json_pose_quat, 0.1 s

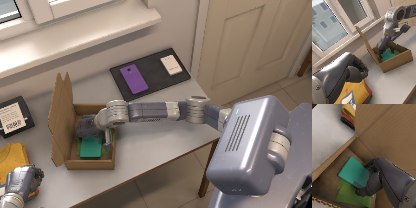R 585 -11 30, 11 -13 -98, 81 58 1, 48, tips 14 3 124, 14 88 125, 6 45 63, -10 43 56, -22 42 50. L 566 223 147, 16 -40 -90, -59 69 -41, 0, tips 15 -43 124, 21 -53 125, 4 -52 125, -13 -51 122, -28 -53 110. Base. Camera 42 340 1142, 33 -46 -83, -81 -58 0
{"right": {"position": [0.585, -0.011, 0.030], "rotation": [0.081, 0.455, 0.886, -0.033], "gripper": 0.048, "thumb": [0.014, 0.003, 0.124], "index": [0.014, 0.088, 0.125], "middle": [0.006, 0.045, 0.063], "ring": [-0.010, 0.043, 0.056], "little": [-0.022, 0.042, 0.050]}, "left": {"position": [0.566, 0.223, 0.147], "rotation": [0.010, -0.324, 0.920, -0.219], "gripper": 0.000, "thumb": [0.015, -0.043, 0.124], "index": [0.021, -0.053, 0.125], "middle": [0.004, -0.052, 0.125], "ring": [-0.013, -0.051, 0.122], "little": [-0.028, -0.053, 0.110]}, "base": [0.000, 0.000, 0.000]}

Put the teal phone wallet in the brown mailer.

{"right": {"position": [0.585, -0.012, 0.024], "gripper": 0.033, "thumb": [0.014, 0.009, 0.124], "index": [0.014, 0.082, 0.125], "ring": [-0.011, 0.043, 0.056]}, "left": {"thumb": [0.015, -0.046, 0.123], "index": [0.021, -0.051, 0.125]}}
